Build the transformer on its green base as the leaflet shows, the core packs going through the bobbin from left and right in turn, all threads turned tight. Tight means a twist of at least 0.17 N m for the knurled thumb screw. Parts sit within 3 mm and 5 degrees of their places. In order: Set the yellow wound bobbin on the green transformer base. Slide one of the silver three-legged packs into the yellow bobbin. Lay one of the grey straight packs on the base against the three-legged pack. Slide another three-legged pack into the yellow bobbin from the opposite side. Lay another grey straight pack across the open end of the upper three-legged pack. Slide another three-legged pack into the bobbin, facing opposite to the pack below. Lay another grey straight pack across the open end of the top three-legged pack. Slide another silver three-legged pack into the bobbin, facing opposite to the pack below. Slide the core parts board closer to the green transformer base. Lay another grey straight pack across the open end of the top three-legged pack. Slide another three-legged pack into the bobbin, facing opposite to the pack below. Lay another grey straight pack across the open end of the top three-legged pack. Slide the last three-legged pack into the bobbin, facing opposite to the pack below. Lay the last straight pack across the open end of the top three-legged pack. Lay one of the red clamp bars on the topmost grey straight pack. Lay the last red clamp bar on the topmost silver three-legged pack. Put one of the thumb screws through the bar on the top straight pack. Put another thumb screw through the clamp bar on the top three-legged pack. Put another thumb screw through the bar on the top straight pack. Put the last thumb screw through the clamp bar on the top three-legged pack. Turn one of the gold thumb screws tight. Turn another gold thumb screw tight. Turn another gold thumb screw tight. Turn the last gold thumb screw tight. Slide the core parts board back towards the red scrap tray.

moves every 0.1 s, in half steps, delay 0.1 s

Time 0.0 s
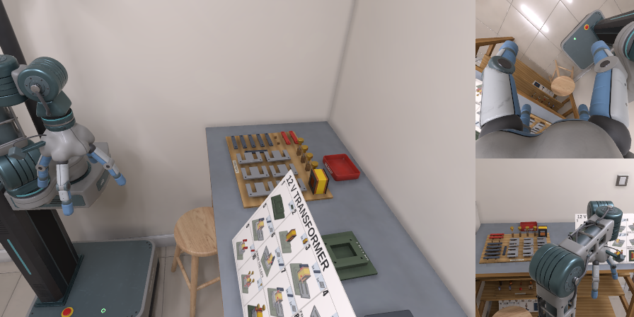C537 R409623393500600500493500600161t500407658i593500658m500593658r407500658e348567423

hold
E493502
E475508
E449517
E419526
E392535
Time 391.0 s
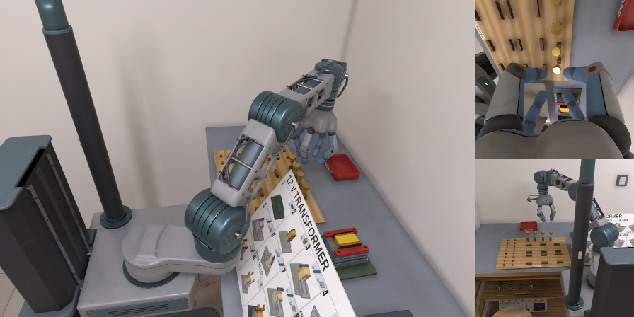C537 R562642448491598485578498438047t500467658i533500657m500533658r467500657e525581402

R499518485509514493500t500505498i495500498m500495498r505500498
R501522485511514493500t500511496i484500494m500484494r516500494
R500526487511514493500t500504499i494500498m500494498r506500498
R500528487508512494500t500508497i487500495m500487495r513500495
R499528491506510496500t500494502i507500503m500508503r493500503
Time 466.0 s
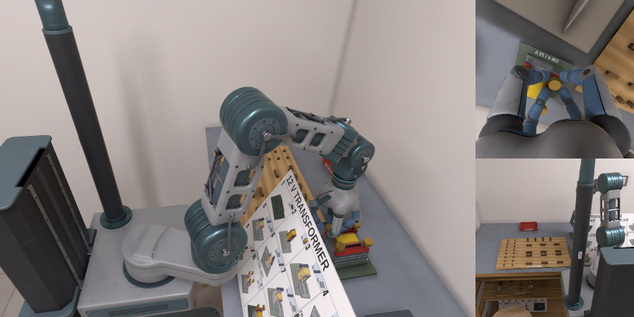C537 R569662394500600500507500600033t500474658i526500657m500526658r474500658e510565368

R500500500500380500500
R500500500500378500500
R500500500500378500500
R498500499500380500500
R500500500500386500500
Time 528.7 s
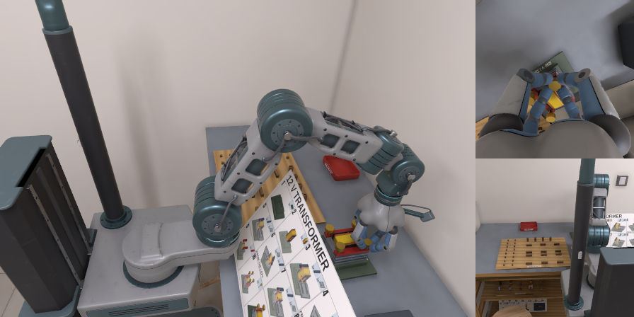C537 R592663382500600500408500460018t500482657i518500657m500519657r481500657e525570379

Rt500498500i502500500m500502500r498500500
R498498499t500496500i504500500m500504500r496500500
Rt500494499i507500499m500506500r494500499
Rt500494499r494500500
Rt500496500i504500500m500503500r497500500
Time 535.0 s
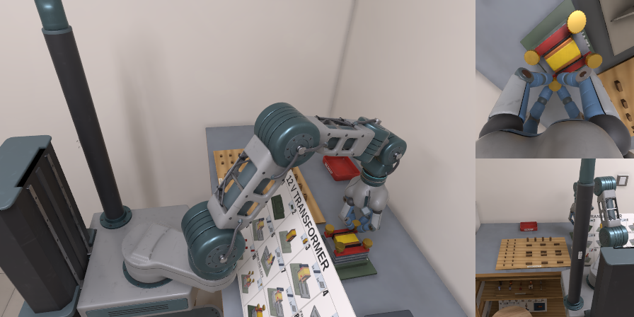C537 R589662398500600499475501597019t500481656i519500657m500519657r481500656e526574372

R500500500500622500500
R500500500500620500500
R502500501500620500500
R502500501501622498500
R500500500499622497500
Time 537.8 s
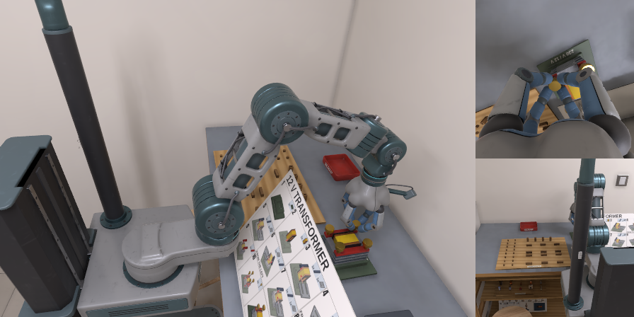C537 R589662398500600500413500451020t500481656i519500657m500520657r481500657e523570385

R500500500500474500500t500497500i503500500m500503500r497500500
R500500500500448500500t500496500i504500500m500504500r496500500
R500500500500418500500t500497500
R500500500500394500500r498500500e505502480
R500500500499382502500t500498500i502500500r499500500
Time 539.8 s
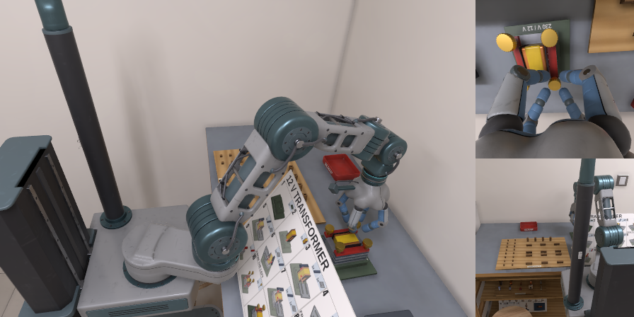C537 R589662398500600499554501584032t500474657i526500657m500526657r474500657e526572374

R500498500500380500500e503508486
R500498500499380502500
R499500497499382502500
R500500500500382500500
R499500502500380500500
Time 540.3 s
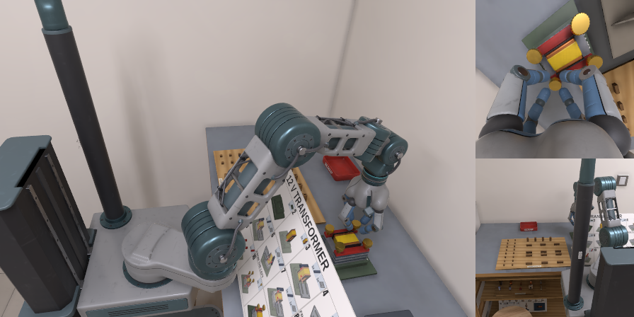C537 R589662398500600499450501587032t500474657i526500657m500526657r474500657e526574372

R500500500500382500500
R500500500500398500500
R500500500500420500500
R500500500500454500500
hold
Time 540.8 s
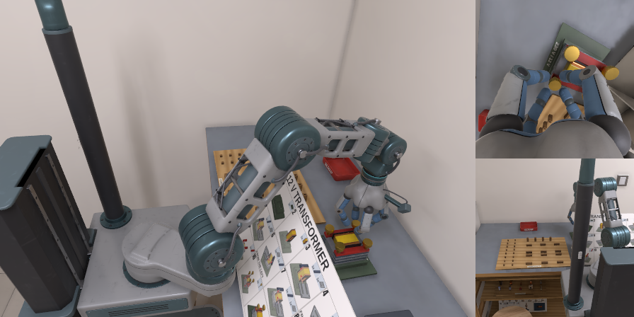C537 R589662398500600499400500509032t500474657i526500657m500526657r474500657e526575370

hold
hold
R500500500500506500500t500511500i489500500m500488500r510500500
R500500500500516500500
R500500500500542500500t500510500i489500500r511500500
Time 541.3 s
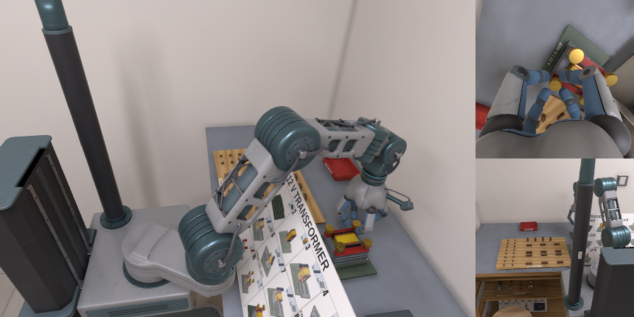C537 R589662398500600499400500504029t500476657i524500657m500524658r476500657e526575370

R500500500500570500500t500501499i497500498m500496497r502500499
R500502500500594500500t500505495i490500493m500489492r509500494
R500502500500610500500t500510493i483500489m500482488r515500490
R500500500500616500500t500510494
R500498500501616498500t500509495i484500491m500483491r514500492
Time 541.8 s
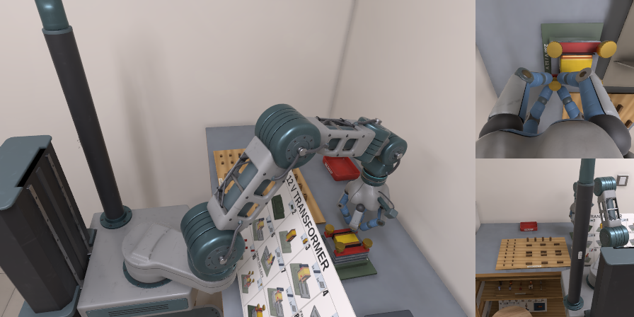C537 R589662398500600499424500565019t500481656i519500657m500519657r481500657e526574372

R500498500501616498500e497498501
R500498500500618500500i485500492
R500498500500618500500m500484492
R500498500500618500500
R500498500500618500500
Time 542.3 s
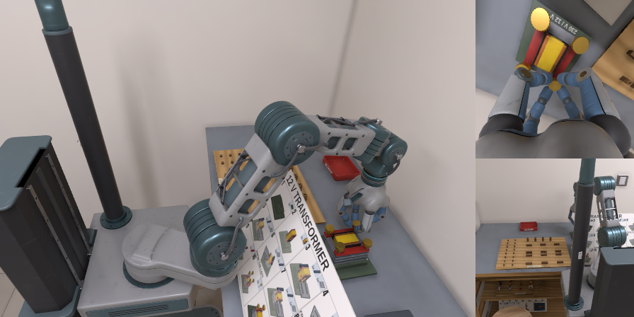C537 R589662398500600499520501598019t500481656i519500656m500519657r481500656e526573373

R500498500500616500500
R500498500498616499500
R500498500499618497500
R500498500501618498500
R502498501500618500500
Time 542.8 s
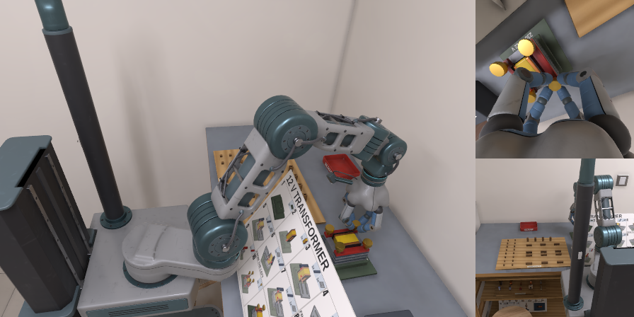C537 R589663398500600499596500530019t500481656i519500656m500519657r481500656e525572376

R502498501500618500500e500498506
R502498501501616498500
R500496500501616498500
R502496501500618500500
R502498501500618500500
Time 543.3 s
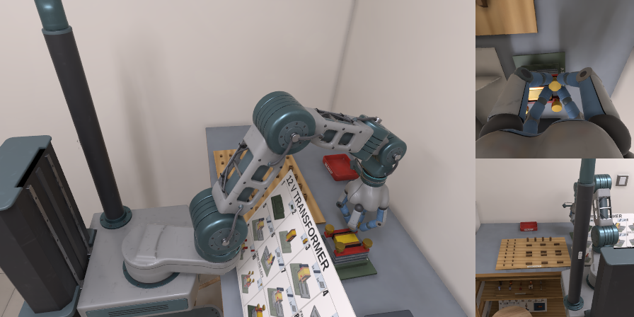C537 R589663398500600500572500431019t500481656i519500656m500519657r481500656e525571378

R500498500499616497500
R500496500499616497500
R500496500500618500500
R500496500500618500500
R500496500501614498500
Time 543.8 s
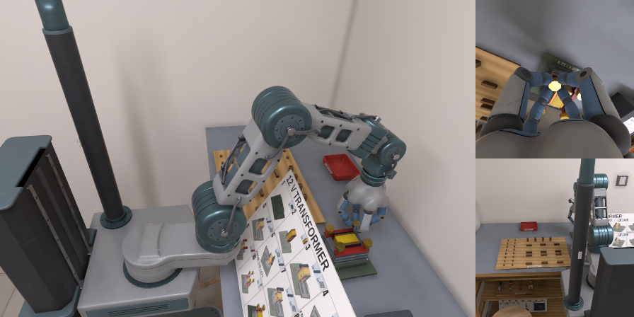C537 R589663398500600499474499404019t500481656i519500656m500519657r481500656e524570382

R500496500501600498500
R500496500500578500500e501500504
R500496500500546500500
hold
Rt500506497i487500493m501486493r511500494
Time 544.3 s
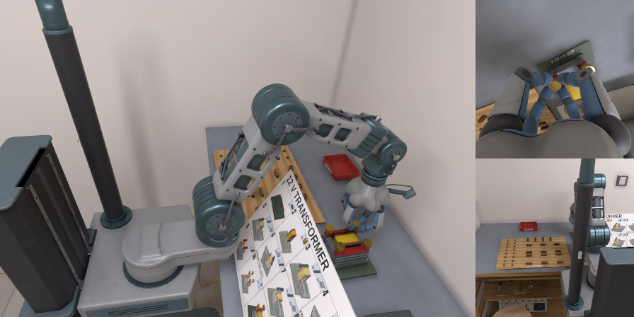C537 R589663398500600500413500450019t500481656i519500656m500519657r481500656e523570385

Rt500505498i490500495m501489494r508500496
Rm501489494
Rt500505498m501489495
Rm501489495
R500494500
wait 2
Rt500502499i495500498m501494498r505500498
R500494500500494500500t500499500i501500500m500499500r501500500
R500494500500474500500t500498500i502500500m500502500r498500500
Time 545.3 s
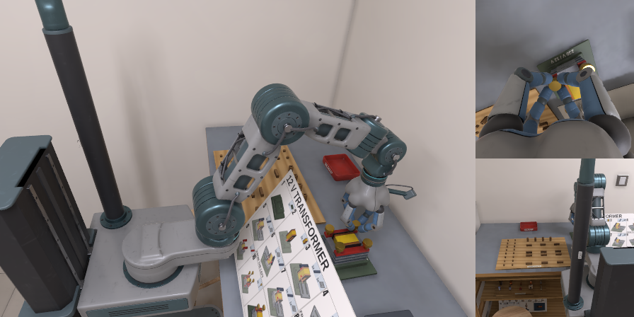C537 R589662398500600500413500451021t500481656i520500657m500520657r480500656e523570384

R500496500500450500500t500496500i503500500m500503500r496500500
R500500500500418500500t500497500
R500502500499394502500m500502499
R498500499499382502500r499500500
R498500499500380500500t500499500i502500500m500502499r499500500
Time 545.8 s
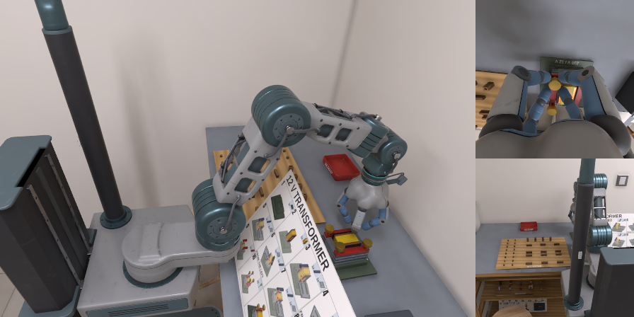C537 R589662398500600499462499407028t500477656i523500657m500523657r477500657e524570383

R500500500500380500500t500498501m500502501r498500501
R500500500499380502500i502500501m500502501
R500500500499380502500
R501500498502380501500
R501500498502380501500t500499500i501500500r499500500
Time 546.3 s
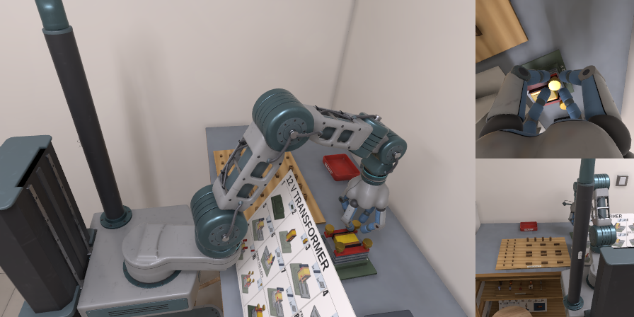C537 R589662398500600499565499424032t500475657i525500658m500526658r475500657e524570380

R500500500500380500500e505506480
R499500502499380502500
R498500499499380502500
R500500500500380500500
R500500500500380500500
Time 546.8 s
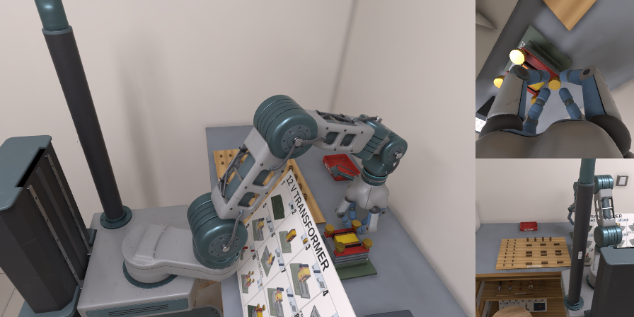C537 R589662398500600499597500523033t500474657i526500658m500526658r474500657e525572376

R500500500499382502500
R500500500499382502500
R500500500500380500500
R500498500500380500500
R500498500500380500500
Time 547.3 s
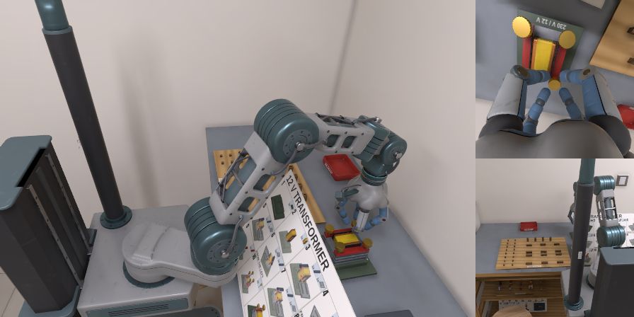C537 R589662398500600499524501597033t500474657i526500658m500526658r474500657e526573373

R500500500499380502500
R501500498499380502500
R500500500500380500500
R500500500500380500500
R500500500500384500500
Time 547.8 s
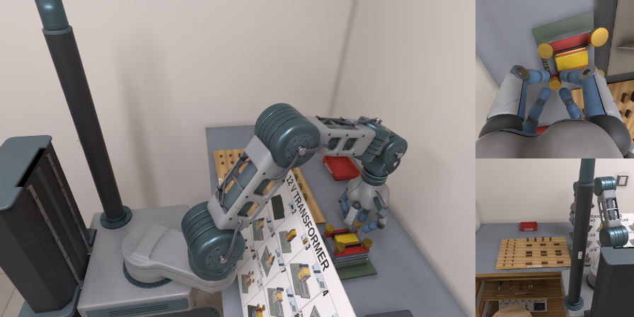C537 R589662398500600499425501566033t500474657i526500658m500526658r474500657e526574371

R500500500499400502500
R500500500500420500500
R500500500500454500500
R500500500500484500500
hold
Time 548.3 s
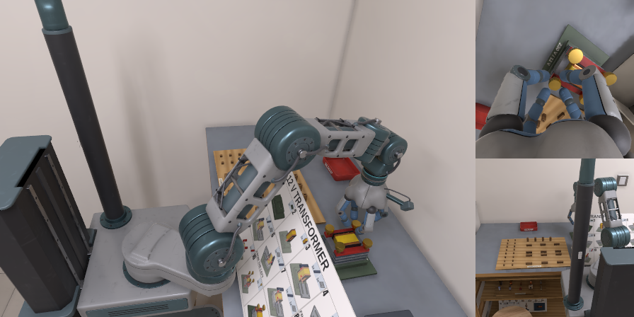C537 R589662398500600499400500502033t500474657i526500658m500526658r474500657e526575371

hold
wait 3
R500502500
hold
hold
hold
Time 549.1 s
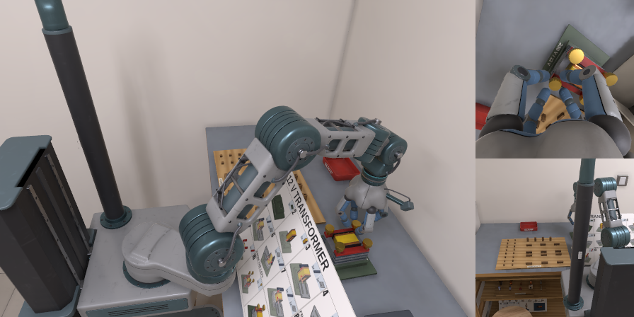C537 R589662398500600499400500503033t500474657i526500658m500526658r474500657e526575371

R500500500500506500500t500511500i488500500m500488500r512500500
R500500500500516500500
R500500500500540500500t500509500i491500500m500491500r509500500
R500500500500568500500t500501498i495500496m500494496r504500497e499502496
R500502500500594500500t500506495i488500492m500487491r511500492
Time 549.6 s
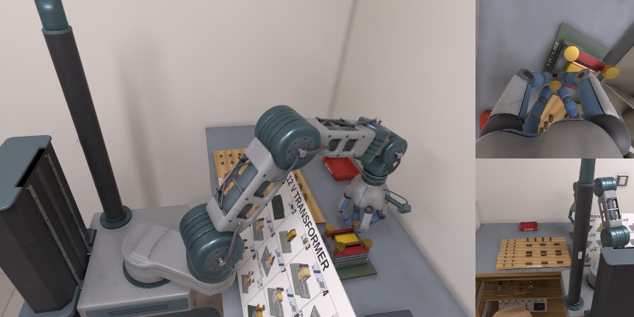C537 R589662398500600499403500523021t500481659i520500659m500520660r480500659e526575371

R500502500501610498500t500510493i482500488m500481488r517500489
R500500500501616498500i483500490m500482490
R500498500500616500500i483500491m500483491r516500492
R500498500500616500500i484500492
R500498500500618500500
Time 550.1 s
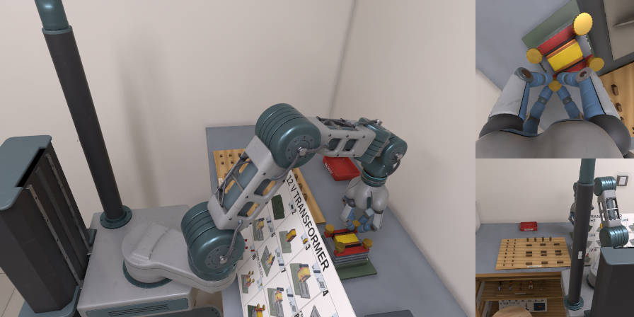C537 R589663398500600500467500594019t500481656i519500657m500519657r481500657e526574371

R500498500500618500500t500509496
R500498500500618500500
R500498500498618499500
R500498500498618499500
R500498500501616498500
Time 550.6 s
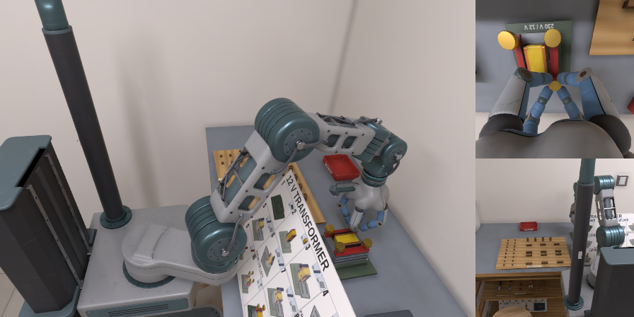C537 R589663398500600499567501574019t500481656i519500657m500519657r481500657e526572374

R500498500501616498500
R502498501500618500500
R502498501500618500500
R502498501501616498500e498498506
R502498501501616498500
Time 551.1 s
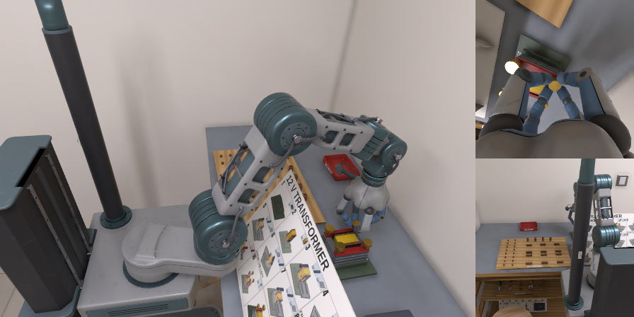C537 R589663398500600499597500477019t500481656i519500657m500519657r481500657e525571377

R502498501500618500500
R502498501500618500500
R502498501499618497500
R502498501499618497500
R502498501501616498500
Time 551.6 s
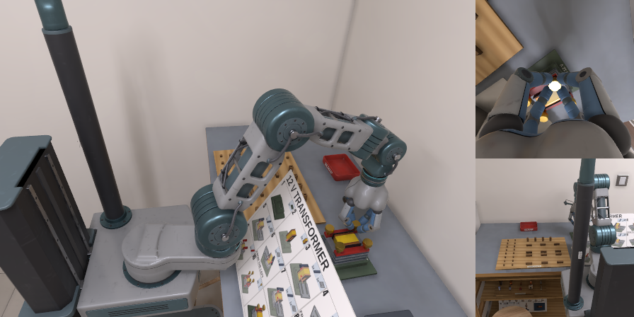C537 R589663398500600499526499403019t500481656i519500657m500519657r481500657e525571380

R500498500500616500500
R500496500500618500500
R500498500498614499500
R500498500499600497500e498498506
R500496500501580498500
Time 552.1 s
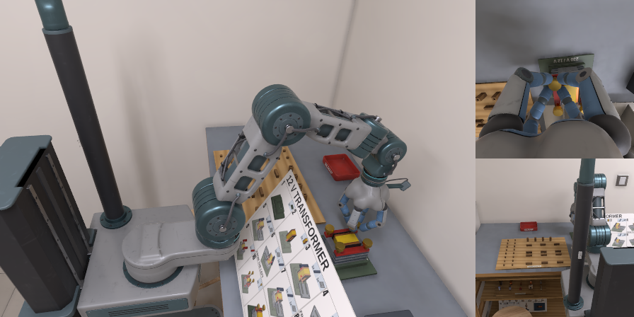C537 R589663398500600499424499435019t500481656i519500657m500519657r481500657e524570384

R500496500500546500500
hold
Rt500507497i487500494m500486493r513500493
Rt500505498i489500495m500489495r511500495
hold
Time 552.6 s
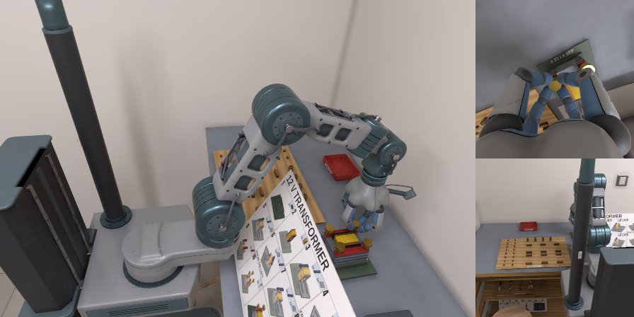C537 R589663398500600499413499452020t500481656i520500657m500519657r481500657e524570384

Rm500488494
hold
R500496500
R500494500
hold
Rt500506497i488500494m500487494r512500494
Rt500507496i486500493m500485492r514500492
Rt500509496i484500492m500484492r516500492
Rt500504498i492500496m500492496r508500496
Rt500500501i501500500m500501500r499500500
R500494500500486500500t500497500i502500500m500502500r497500500
R500496500500462500500t500495500i504500500m500504500r496500500
R498500499500432500500i504500500r496500500
R499502497500404500500r497500500
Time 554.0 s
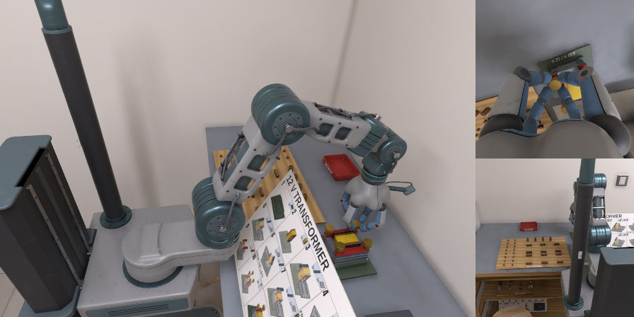C537 R589662398500600499423499436026t500478657i522500657m500523658r478500657e524570384

R499500497499388502500m500502500r498500500
R500500500501382503500t500499500m500502500r498500500
R500500500501380503500t500499501i501500500
R500500500500380500500t500499501
R500500500500380500500
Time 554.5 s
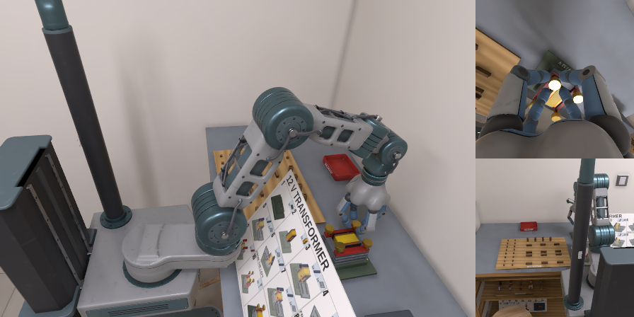C537 R589662398500600499516499401032t500475657i525500657m500526657r475500657e524570381

R500500500500380500500t500499500
R500500500501380503500
R500500500499380502500
R500500500500380500500
R500500500500380500500
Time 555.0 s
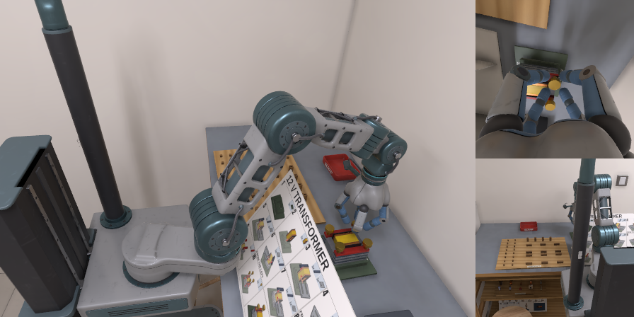C537 R589662398500600499595500469033t500474657i526500657m500526657r474500657e525571378

R500500500499380502500
R500500500499380502500
R500500500499380502500e504510482
R498500499499380502500
R501500498502380501500
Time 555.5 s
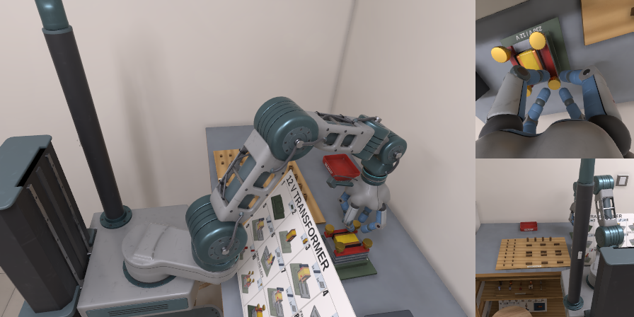C537 R589662398500600499571501570033t500474657i526500657m500526657r474500657e525572374

R502500501502380501500
R500500500500380500500
R498500499500382500500
R499498502500382500500
R500498500500380500500
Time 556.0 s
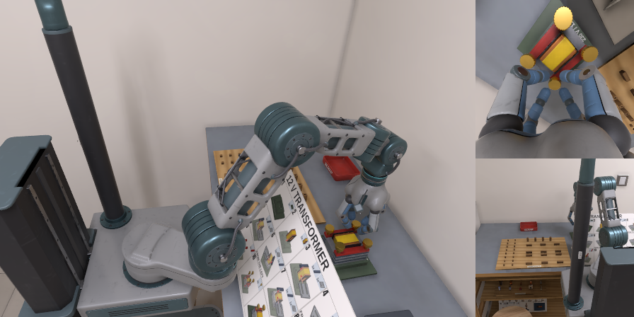C537 R589662398500600500471500596033t500474657i526500657m500526657r474500657e526574372

R500500500499380502500
R500500500499380502500
R500500500500390500500
R500500500501408498500
R500500500500438500500
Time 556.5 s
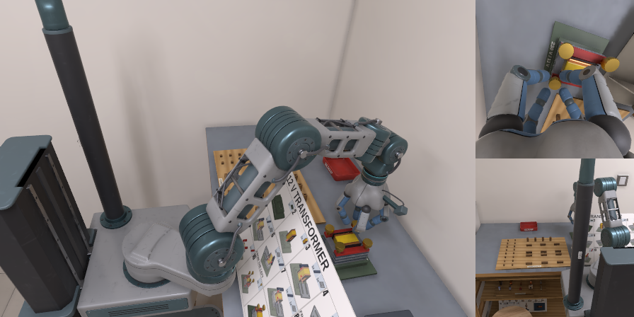C537 R589662398500600499403500523033t500474657i526500657m500526657r474500657e526575370

R500500500500470500500
hold
hold
hold
hold
hold
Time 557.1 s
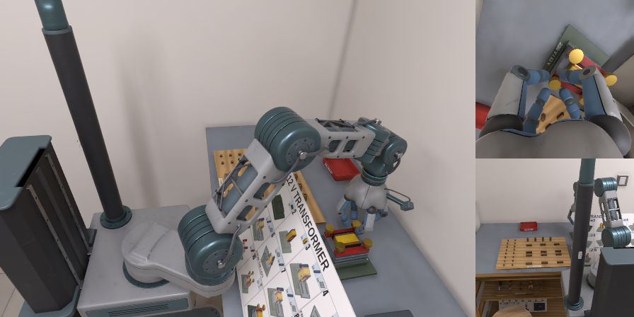C537 R589662398500600499400500502033t500474657i526500657m500526657r474500657e526575370

R500502500
hold
hold
hold
R500500500500506500500t500512500i488500500m500488500r511500500
R500500500500516500500
